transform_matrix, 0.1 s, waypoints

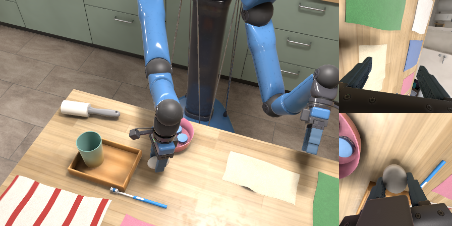R 686 42 942, 15 -13 -98, 79 61 4, 47. L 536 480 1025, 77 2 -64, 64 -6 77, 94. Camera 1212 264 1863, -61 -21 -77, -33 94 1
right matrix: -0.594 0.790 0.151 0.686 0.782 0.611 -0.126 0.042 -0.191 0.044 -0.981 0.942; gripper: 0.047
left matrix: 0.017 0.638 0.770 0.536 0.998 -0.057 0.025 0.480 0.060 0.768 -0.638 1.025; gripper: 0.094

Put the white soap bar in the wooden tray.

right matrix: -0.575 0.796 0.187 0.708 0.791 0.600 -0.121 -0.024 -0.208 0.078 -0.975 0.948; gripper: 0.040
left matrix: 0.016 0.638 0.770 0.536 0.998 -0.057 0.026 0.481 0.060 0.768 -0.638 1.025
